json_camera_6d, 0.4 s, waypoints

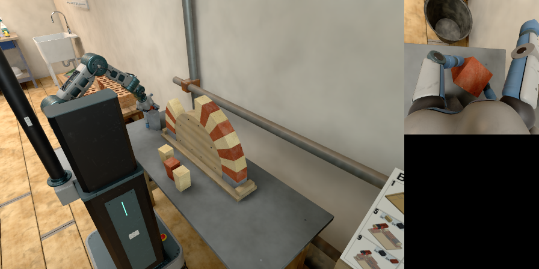R -349 -159 1622, 9 37 92, 100 -1 -9, 51, tips 0 -34 156, 118 0 144, 0 36 157, -118 0 144. Base. Camera 821, -7 -83 -56
{"arm": {"position": [-0.349, -0.159, 1.622], "rotation": [0.023, -0.927, 0.373, 0.995, -0.014, -0.094], "gripper": 0.051, "thumb": [0.000, -0.034, 0.156], "index": [0.118, 0.000, 0.144], "middle": [0.000, 0.036, 0.157], "ring": [-0.118, 0.000, 0.144]}, "base": [0.000, 0.000, 0.000]}

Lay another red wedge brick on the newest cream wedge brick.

{"arm": {"position": [-0.373, -0.196, 1.573], "rotation": [0.069, -0.888, 0.454, 0.995, 0.029, -0.095], "gripper": 0.036, "thumb": [0.000, -0.006, 0.142], "index": [0.106, 0.000, 0.152], "middle": [0.000, -0.008, 0.131], "ring": [-0.106, 0.000, 0.152]}, "base": [0.000, 0.000, 0.000]}
